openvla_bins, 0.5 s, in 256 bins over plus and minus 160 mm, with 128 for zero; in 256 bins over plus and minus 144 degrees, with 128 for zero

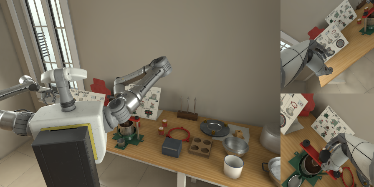R -116 127 1486, 8 91 41, 20 -42 88, 59, tips 12 13 134, 25 88 135, 7 88 135, -11 43 71. L -688 67 1493, 7 90 43, -55 39 -74, 42, tips 14 -22 134, 25 -80 135, 7 -80 135, -11 -43 71. Base. Camera 995, -6 -90 -43

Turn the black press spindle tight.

129 129 128 126 96 113 119 129 133 128 128 123 128 128 123 128 128 128 128 128 128 128 128 128 128 103 128 128 128 128 128 128 128 128 128 128 128 128 128 128 128
